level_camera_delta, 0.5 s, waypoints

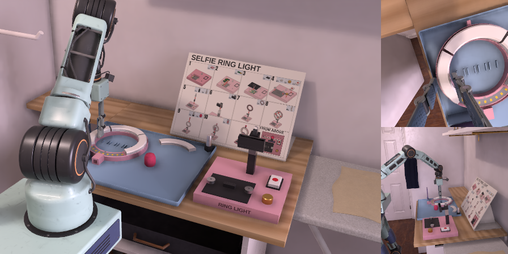R -291 709 1342, 0 100 1, 93 0 -36, 37. Base. Camera 754, 2 45 89, 100 -5 0

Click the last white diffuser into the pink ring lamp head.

R512478498500509500499 B500500500
